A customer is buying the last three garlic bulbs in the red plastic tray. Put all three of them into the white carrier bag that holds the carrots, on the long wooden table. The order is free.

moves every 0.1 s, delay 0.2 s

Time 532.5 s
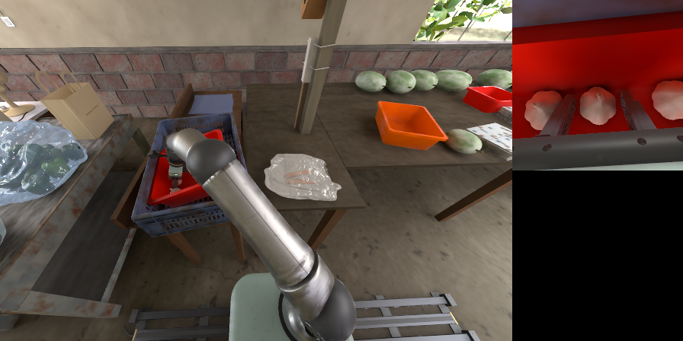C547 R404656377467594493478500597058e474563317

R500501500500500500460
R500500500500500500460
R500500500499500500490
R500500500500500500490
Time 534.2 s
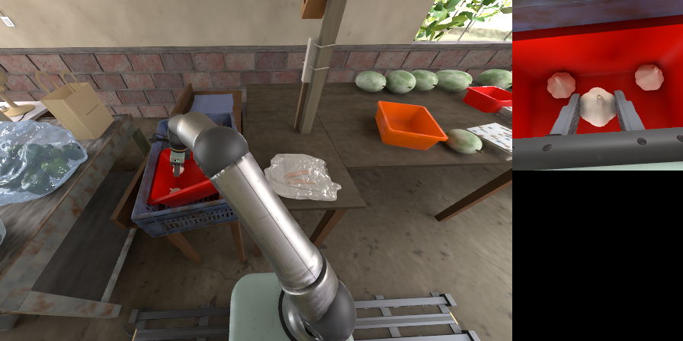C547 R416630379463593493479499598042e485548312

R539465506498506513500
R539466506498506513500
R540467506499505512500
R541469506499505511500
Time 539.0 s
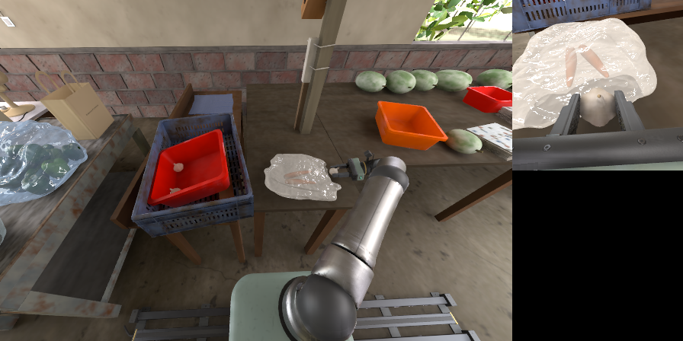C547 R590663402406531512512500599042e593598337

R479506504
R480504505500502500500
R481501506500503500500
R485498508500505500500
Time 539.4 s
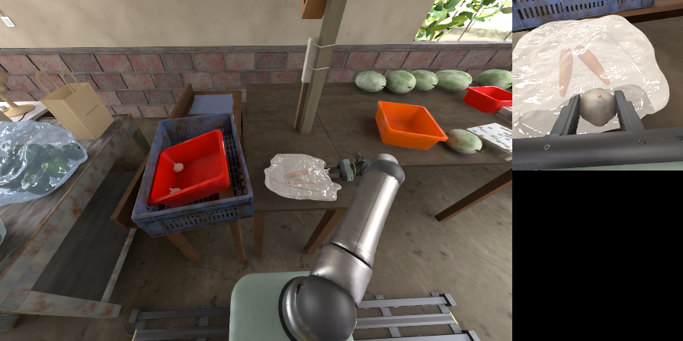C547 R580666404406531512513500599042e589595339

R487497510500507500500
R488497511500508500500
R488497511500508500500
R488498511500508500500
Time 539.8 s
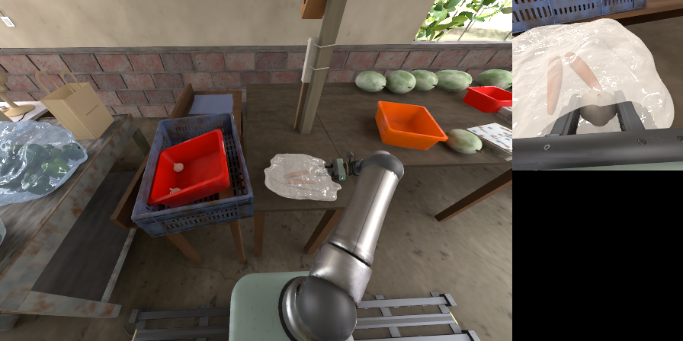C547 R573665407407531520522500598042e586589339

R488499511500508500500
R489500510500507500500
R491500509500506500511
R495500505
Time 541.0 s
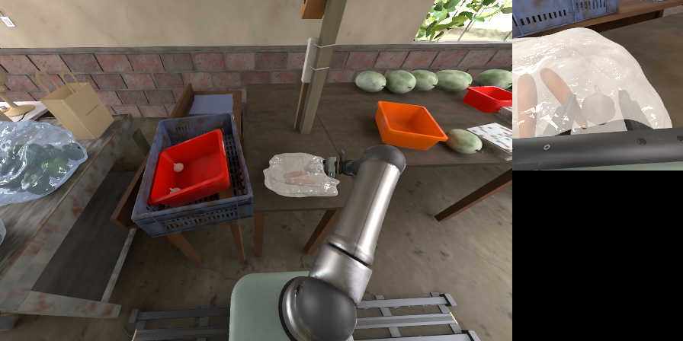C547 R566665414411531534536500593053e584584339

R519500484500489500500
R520498483500488500500
R523499484500488500500
R533497488500492500500
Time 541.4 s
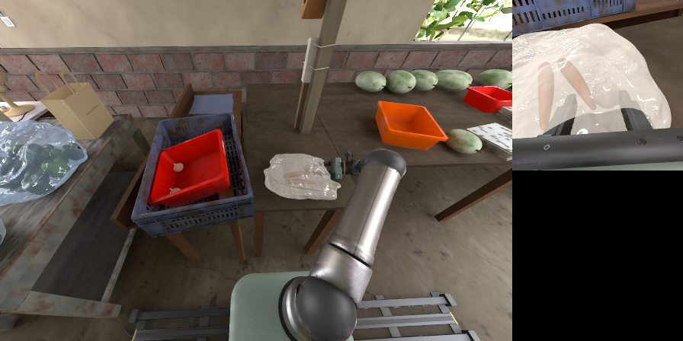C547 R575664406407531518519500598053e588590338

R542493491
R545486493500500500500
R541479494500500498500
R527467496499500495500
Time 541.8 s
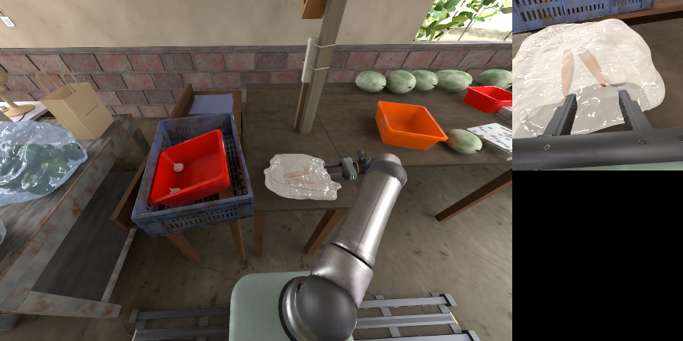C547 R590662402406531511512500599053e595600335

R512456499499500493505e492468497
R500451500499500491500e486455498
R492452501499499491500e483454497
R485454501500496490500
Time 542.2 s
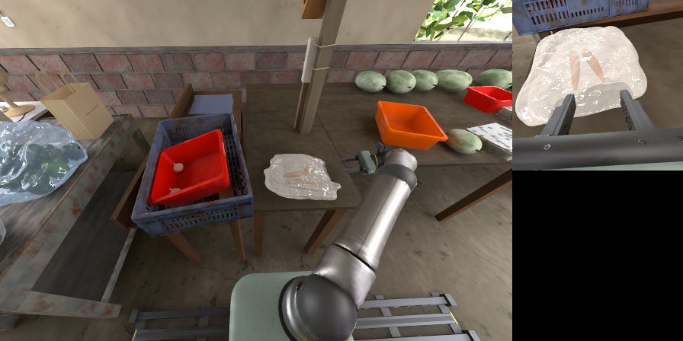C547 R600645401409540511512500599058e593588333

R480458502499494488500
R475459502499494488500
R474459502500494488500
R474459502500494488500
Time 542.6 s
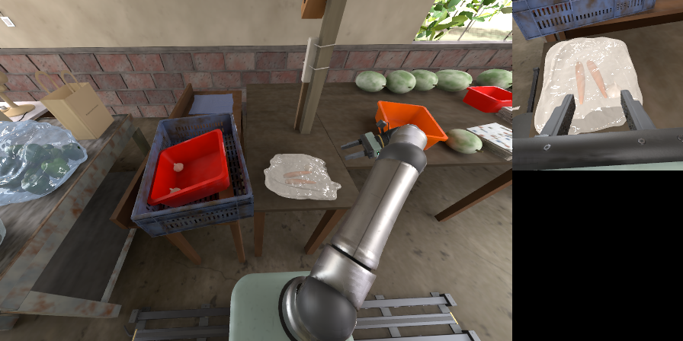C547 R592625402416554505506500600058e582569332

R475462503499494489500
R481470502499495492500
R487479501500497495500
R494489500500498497500
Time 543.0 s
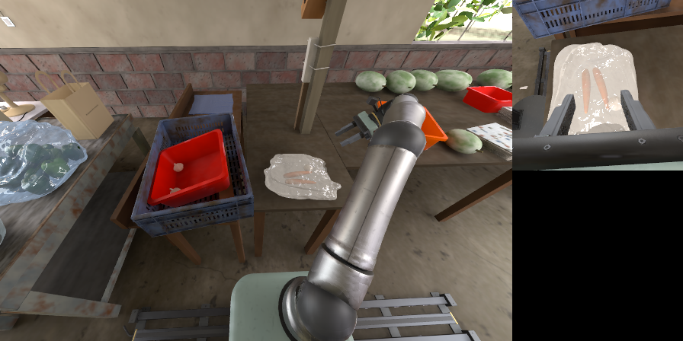C547 R581608402427568498497500600058e571558330

hold
R500501501
hold
R498500500
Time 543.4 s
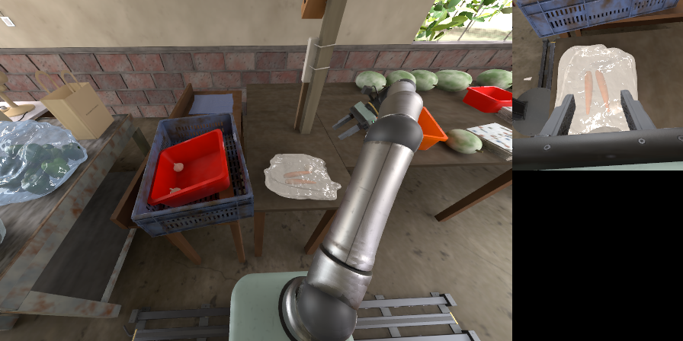C547 R579604402430571496494500600058e570557330

R488500497
R474500494500499499500
R460500491500499498500
R453500489500499497500
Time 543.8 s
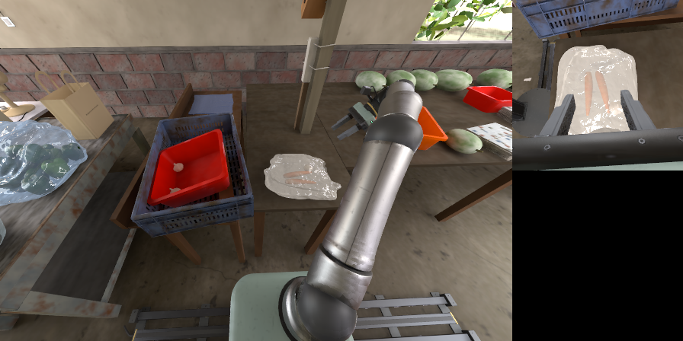C547 R573604401430571496494500600058e566552328

R449500487501498497500
R448500487501498498500
R449500488500498498500
R449500488500498497500
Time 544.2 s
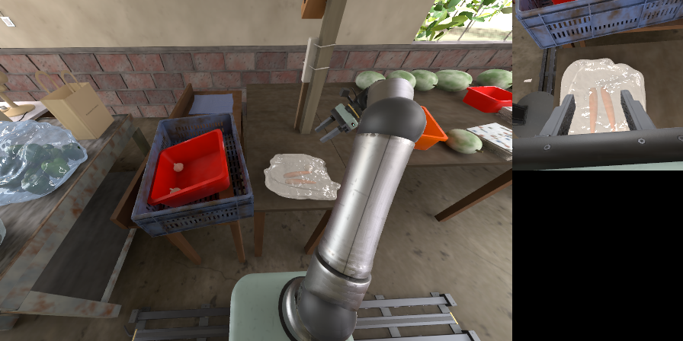C547 R554604396432573495492499600058e552540319

R449500488500498497500
R449499487500498498500
R449500488500498498500
R449500488500498498500
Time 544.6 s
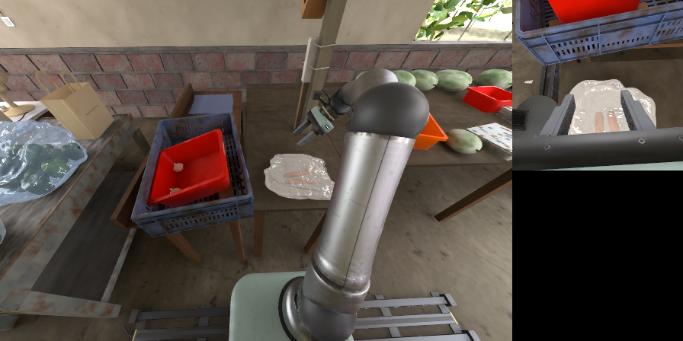C547 R531604391435576493489499599058e542533311

R449500488500498498500
R449500487500498498500
R448500487501499497500
R449500488501499497500
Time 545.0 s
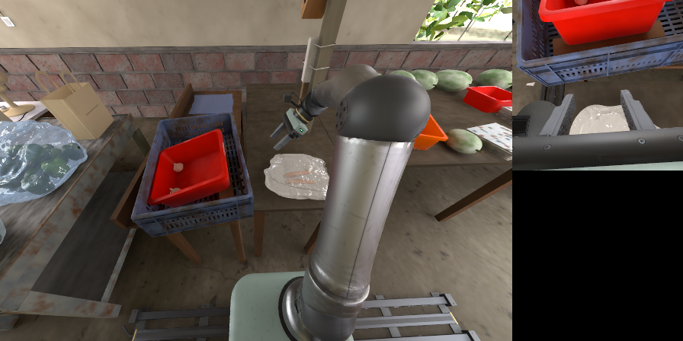C547 R508605385438578491486500599058e535529304

R449500488500498498500
R449500489500498498500
R449500488501498498500
R449500487501498498500
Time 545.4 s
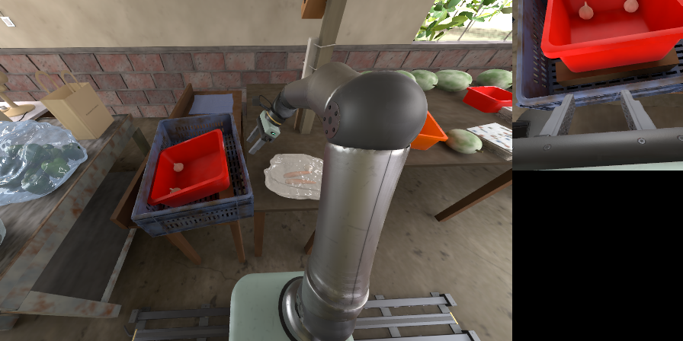C547 R482605379442581490483500599058e528527300

R449500488500498498500
R448500488500498498500
R449501488500499498500
R450502488501499497500
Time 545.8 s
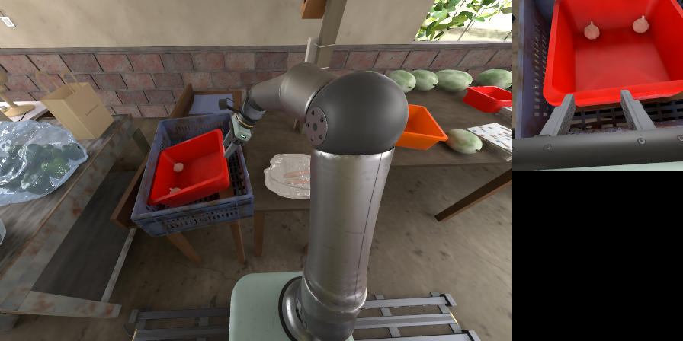C547 R459605373445583489480500598058e522527299

R450508488501498496500
R452515489501499494500
R455523490502499492500
R459529491503500491500
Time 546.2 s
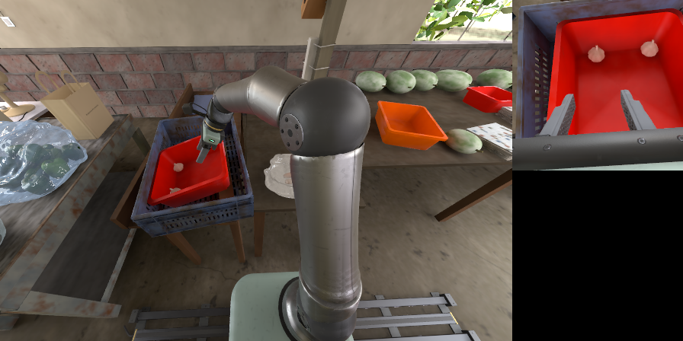C547 R439607368450586488478500598058e513530302

R463535492503500490500
R467538493502500490500
R472542494501500494500
R478544495
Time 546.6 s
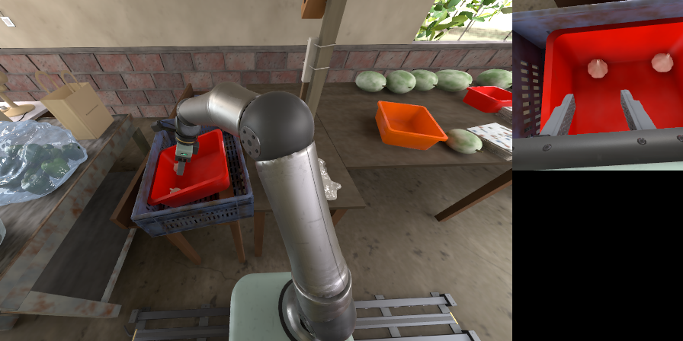C547 R420624364465593492478500597058e498538307

R485537496
R490526497
R495513499
hold
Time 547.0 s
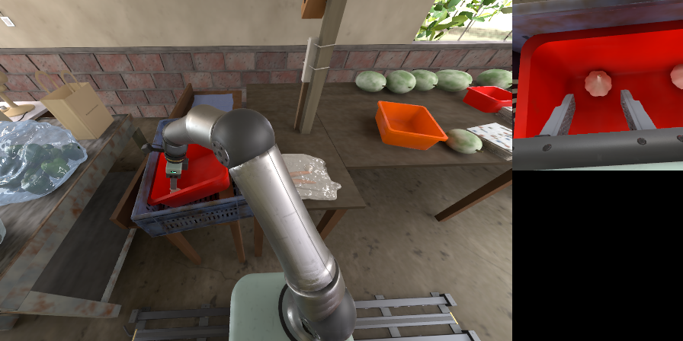C547 R412640362467594492477501597058e490544311

hold
hold
hold
R498510499
R496519498
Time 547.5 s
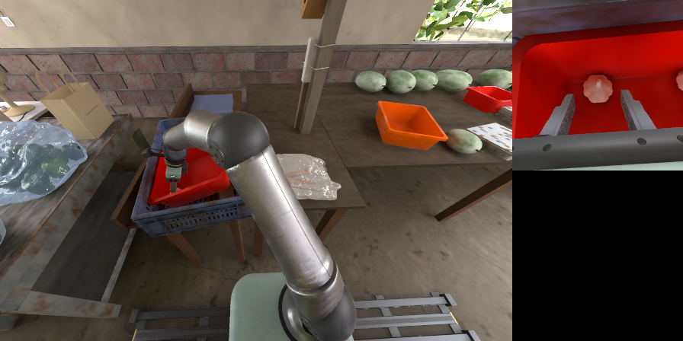C547 R412641362467594492477500597058e490545311

R495519498
R496515498
R497513499
R497511499
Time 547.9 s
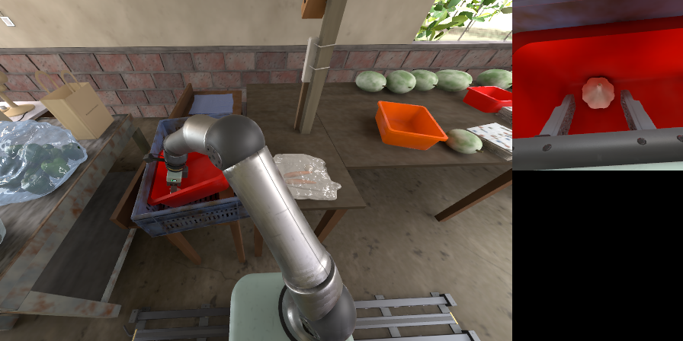C547 R410648361467594492477500597058e487548313

R496510499
R496511499
R497511500
R497509499
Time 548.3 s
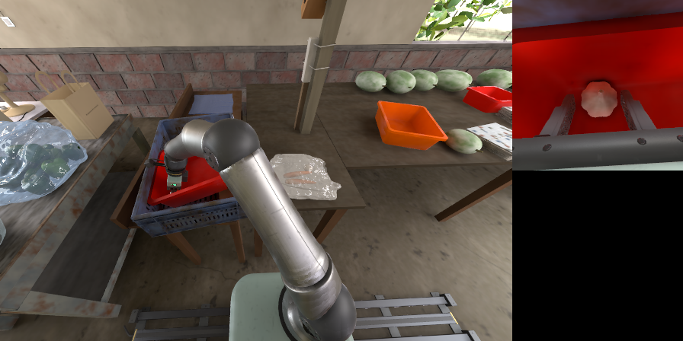C547 R408653361467594492477500597058e485550314

R498505500
hold
hold
R500500500501500500460
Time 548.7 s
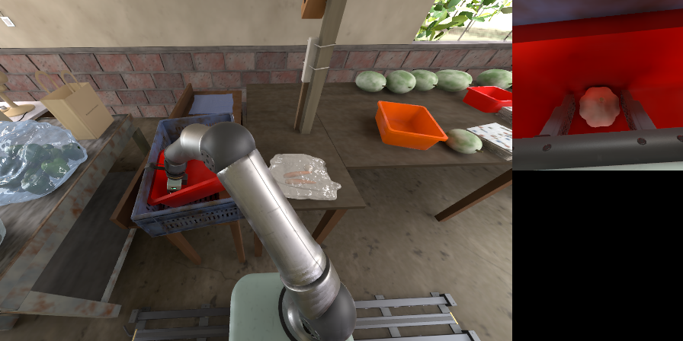C547 R407656360467594492477500597058e484552315

R500500500501500500460
R500500499500500500460
R500500500500500500490
R500500500500500500490
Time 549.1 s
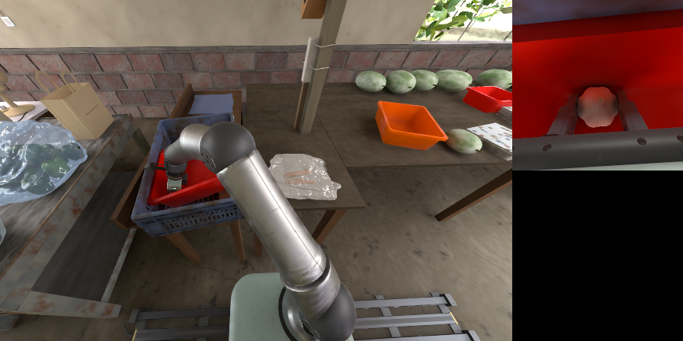C547 R407656360467594493477500597046e484551315

R500500500500500500490
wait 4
R504489501
R508477502
R513466503
R516460504
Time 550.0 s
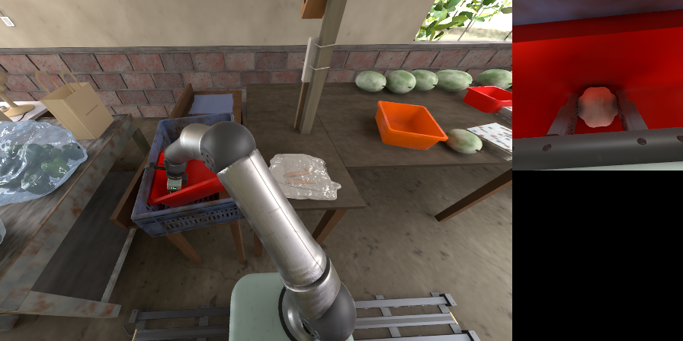C547 R409651361466594493477499597046e486549313

R520457505
R523459507499500501500
R526463510498499506500
R529466511497498511500
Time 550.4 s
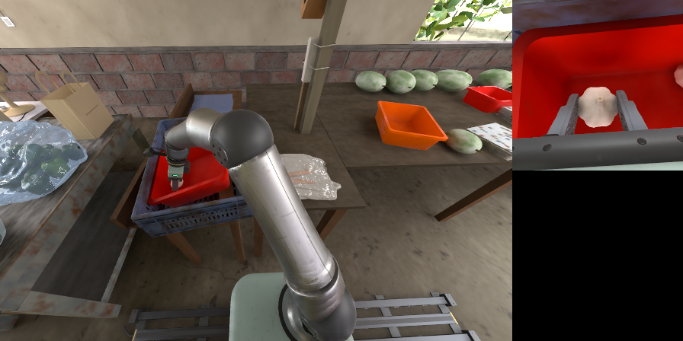C547 R418633363466594493478500597046e495540309

R532469512496498512500
R534471514496498512500
R534472515496498512500
R534471514497498512500
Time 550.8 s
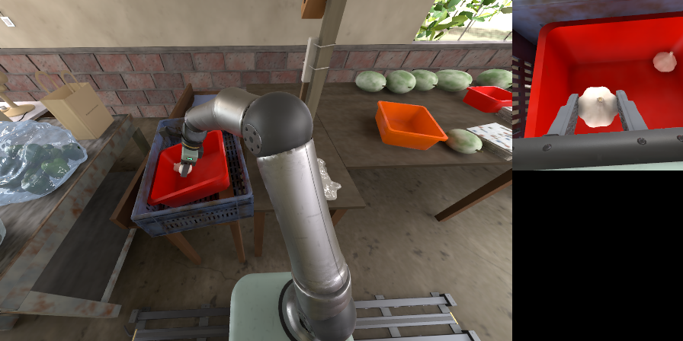C547 R430620368452587488475500597046e510534308

R534472514497498512500
R532474513497498511500
R526480511497499509500
R517486507498499506500
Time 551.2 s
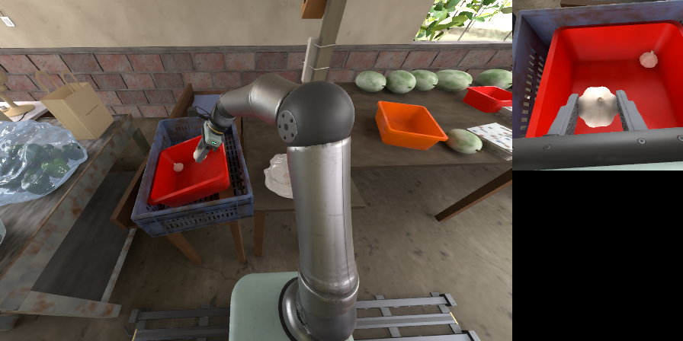C547 R447606375436575482472500596046e521532309

R508493503
R502498501
R500500501500500500500
hold
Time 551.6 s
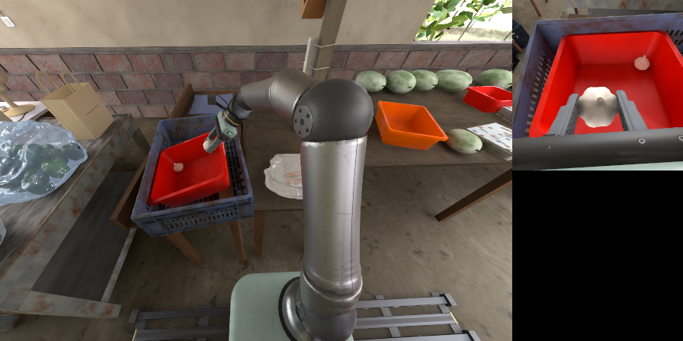C547 R451602377432571480471500596046e523532309

hold
hold
B500498500
B500490500
B500479500
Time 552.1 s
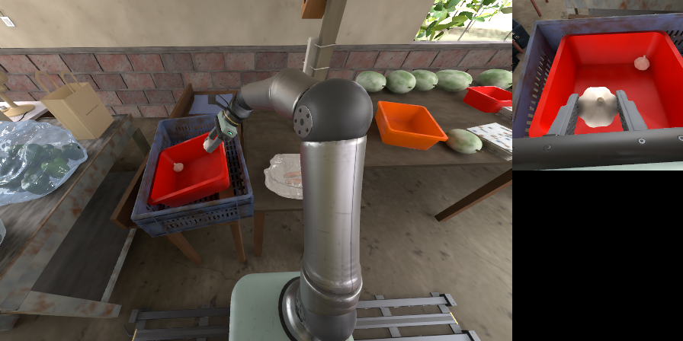C547 R451602377432571480471500596046e524532310

B500469500
B500460500
B500451500
B500445500
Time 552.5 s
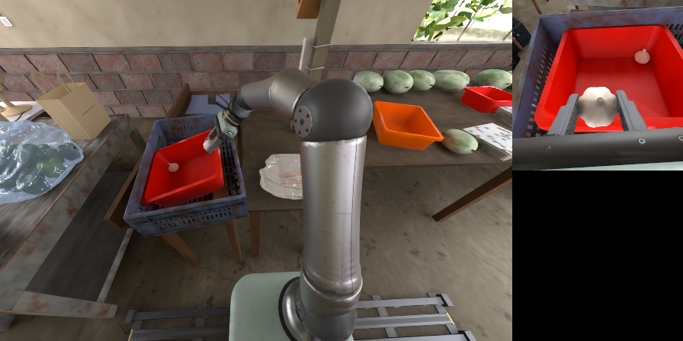C547 R452602377433571480471500596046e526532310

B500440500
B500437501
B500435501
B500435500
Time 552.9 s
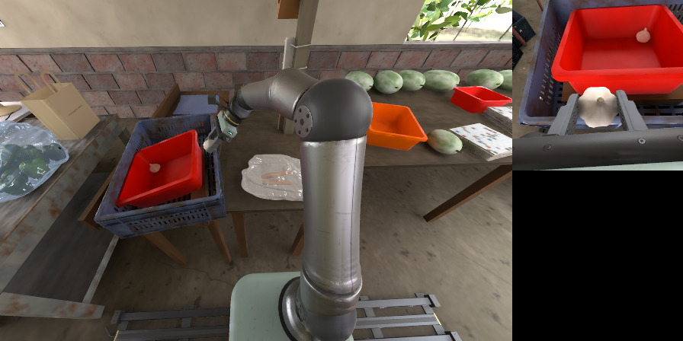C547 R452602377432571480471500596046e527532310

B500437500
B500441500
R500500499 B500446500
B500453500
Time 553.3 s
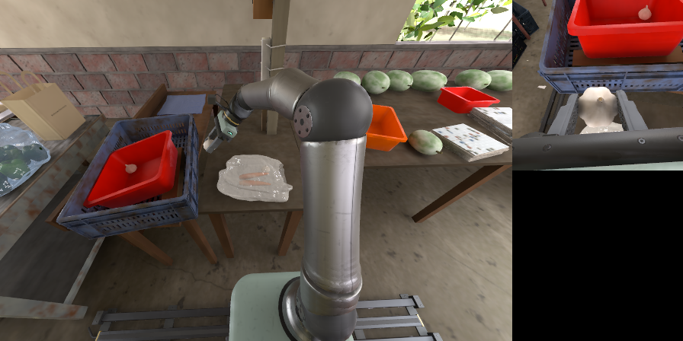C547 R451602377432571480471500596046e523532310

B500461500
B500470500
B500480500
B500491500
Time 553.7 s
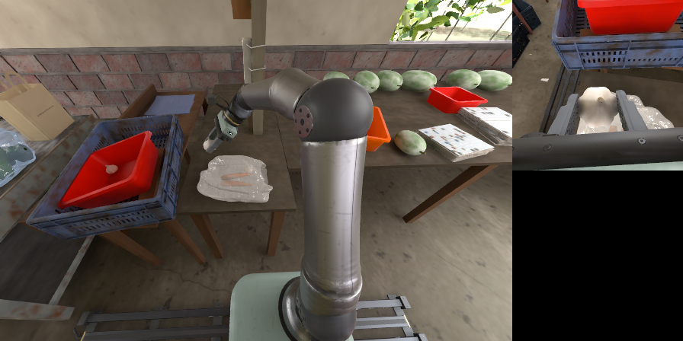C547 R451602377432571480471500596046e523532309

hold
hold
hold
hold
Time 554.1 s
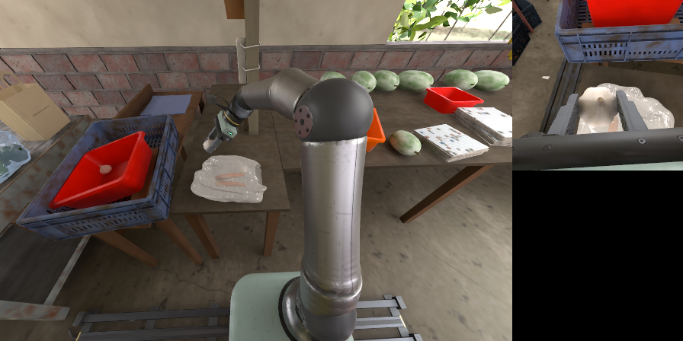C547 R452602377432571480471500596046e523532309

hold
R510505502500500501500
R521510505499499502500
R532515509498499504500
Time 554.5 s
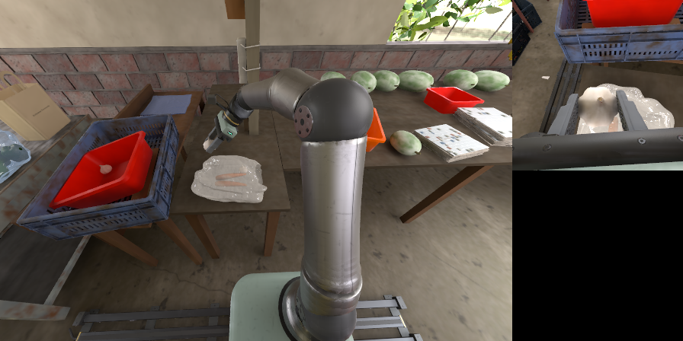C547 R455604378432570480471500596046e524532310

R538519510498499505500
R541520511498499505500
R542520511498499505500
R542520511499499505500
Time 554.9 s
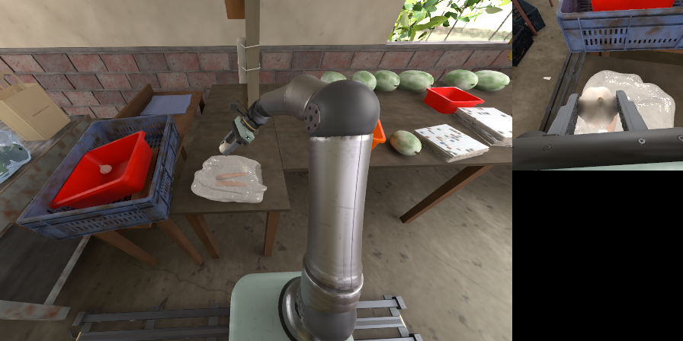C547 R471612383427564477470500595046e530535315

R542520511499499504500
R542520511498498504500
R542521511498498505500
R542521511498499505500
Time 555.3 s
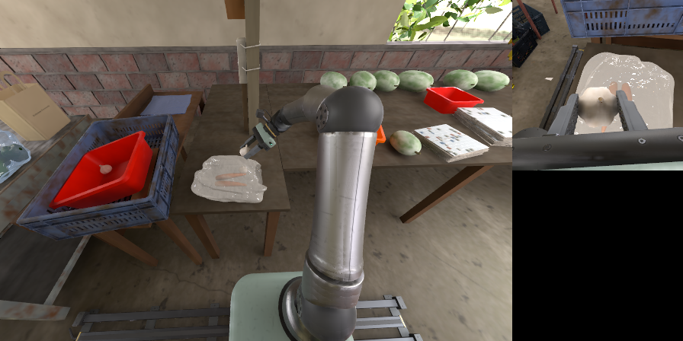C547 R488620387424559474468500595046e538541323

R540521511498499505500
R537525510498499506500
R533531509498499507500
R526537507498499508500
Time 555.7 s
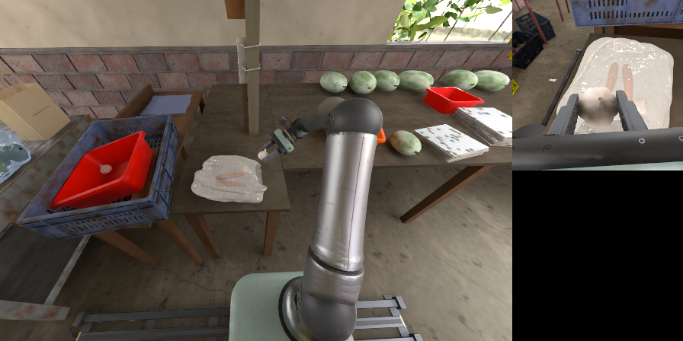C547 R506630392420552471466500594046e548551333

R519541505497500509500
R512543504496501509500
R507542503497500509500
R504534501498500507500
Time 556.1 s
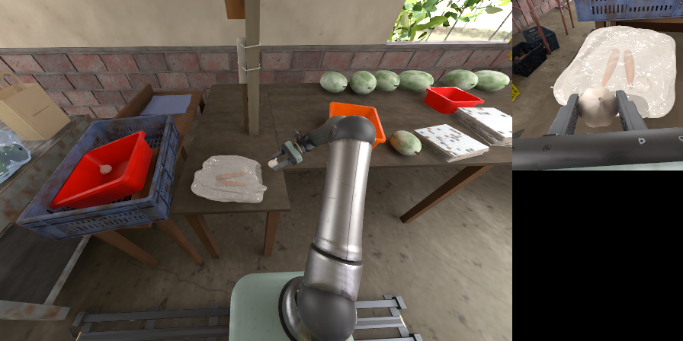C547 R515647395414539468466500594046e557568343

R503523500498500504500
R502511500499500502500
R500504501
hold
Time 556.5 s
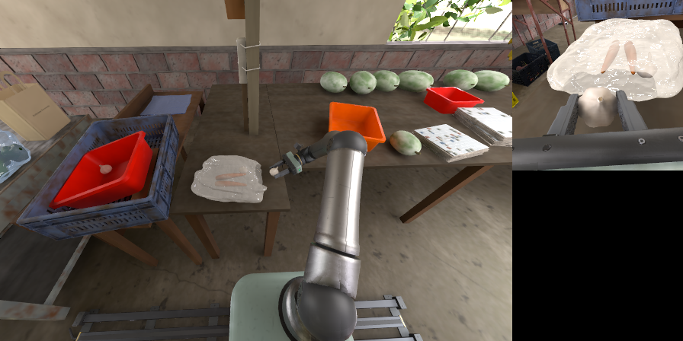C547 R516658395411531467465500594046e560579348

hold
R490502497
R479505494500499500500
R472507493
